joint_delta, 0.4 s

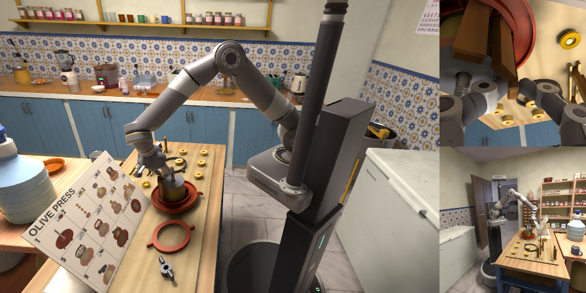R joints -50 40 13 94 -56 73 37, 427 417 155, 26 -33 -91, 89 44 10, 9, tips 0 -17 176, 30 95 176, 0 15 178, -30 95 176. Torso joints 809. Base. Camera -356 738 758, 66 -56 -49, -63 -77 3

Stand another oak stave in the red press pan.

R516469500487502532434507t500495499i500506497m500504499r500506497 B500500500
